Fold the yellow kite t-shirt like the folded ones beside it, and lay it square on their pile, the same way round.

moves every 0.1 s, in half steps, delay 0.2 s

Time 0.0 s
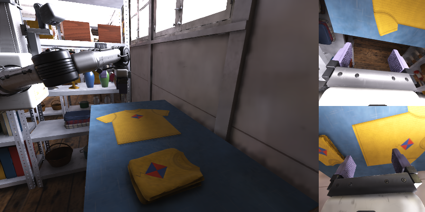C518 R451545448500600500464500593094e419511374 L403538524500600500536500407094e357507590

hold
R501506498500496500500 L503506500500504500500
R504514495500488500496 L507516501500512500496
R506522492500482500500 L510526503500518500500
R508526491500478500493 L513530503500522500493
R509530489500474500500 L515532505500526500500
R511532491500472500496 L515536505500528500491
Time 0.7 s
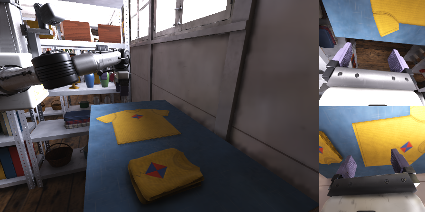C518 R452548447500600500455500589087e419512373 L404542524500600500527500404094e358509590

R512534489500472500500 L516540506500528500500
R512536489500470500497 L517542504500530500496
R512540486500468500500 L520544504500532500500
R512540486500466500496 L520546504500534500496
R513542485500464500500 L520548507500536500500
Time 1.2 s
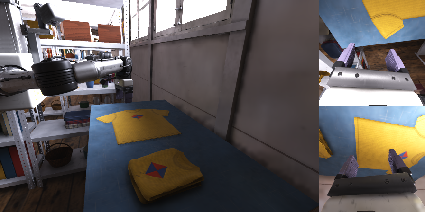C518 R455557444500600500433500574080e419517371 L409552525500600500501500400080e360516590

R513542488500464500496 L520548507500536500496
R513544488500464500500e497510492 L520550507500536500500
R514544486500462500496e497510492 L522550505501538498496
R514544483500462500500 L522550505498538499500
R513546485500462500496 L522550505498538499497
